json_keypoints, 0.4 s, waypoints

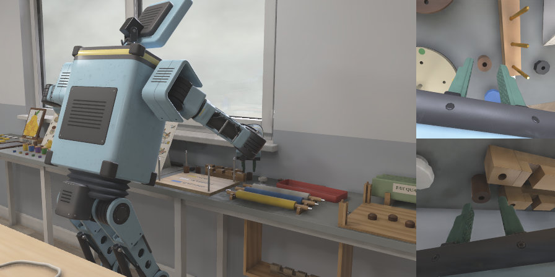R 625 -225 815, 45 20 -87, -41 91 0, 38. L 425 717 854, 24 -10 -97, -36 -93 1, 37. Base. Camera -1097 -1169 1274, 81 56 -16, 57 -82 1
{"right": {"points": [571.0, -250.0, 919.3, 636.9, -251.7, 814.9, 613.1, -199.2, 815.0]}, "left": {"points": [396.3, 729.7, 969.4, 414.8, 690.6, 853.9, 435.2, 743.7, 853.2]}, "base": [0.0, 0.0, 0.000]}

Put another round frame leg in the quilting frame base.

{"right": {"points": [571.0, -250.1, 919.5, 636.9, -251.7, 815.2, 613.1, -199.2, 815.2]}, "left": {"points": [396.9, 729.4, 937.7, 415.2, 691.2, 821.9, 435.8, 744.3, 821.7]}, "base": [0.0, 0.1, 0.000]}
